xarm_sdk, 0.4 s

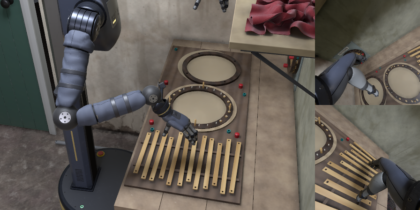R 431 -318 138, 0 0 -100, 100 -5 0, 96, tips 15 -12 123, 21 106 124, 4 106 125, -13 107 122, -28 104 102. L 501 79 488, 0 0 -100, -100 0 0, 96, tips 15 12 123, 21 -106 124, 4 -106 125, -13 -107 122, -28 -104 102. Base. Camera 541 -1525 1285, -12 76 -63, 99 15 -1
right.set_servo_cartesian([431.3, -317.7, 138.4, -179.9, 0.1, 87.0])
right.set_gripper_position(850)
right.move_thumb(14.9, -12.1, 123.1)
right.move_index(21.1, 105.7, 124.2)
right.move_middle(3.9, 106.3, 125.3)
right.move_ring(-12.5, 106.7, 121.6)
right.move_little(-28.2, 104.4, 102.2)
left.set_servo_cartesian([501.4, 79.4, 487.6, 180.0, 0.0, -90.0])
left.set_gripper_position(850)
left.move_thumb(15.1, 12.0, 123.1)
left.move_index(21.1, -105.7, 124.2)
left.move_middle(4.0, -106.2, 125.3)
left.move_ring(-12.5, -106.9, 121.6)
left.move_little(-28.1, -104.4, 102.2)
base.move(0.0, 0.0, 0.0)

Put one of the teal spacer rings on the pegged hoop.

right.set_servo_cartesian([431.3, -317.8, 138.5, -179.9, 0.2, 87.0])
left.set_servo_cartesian([500.1, 75.5, 483.8, 178.7, -0.7, -92.3])
base.move(-0.1, 0.0, 0.0)
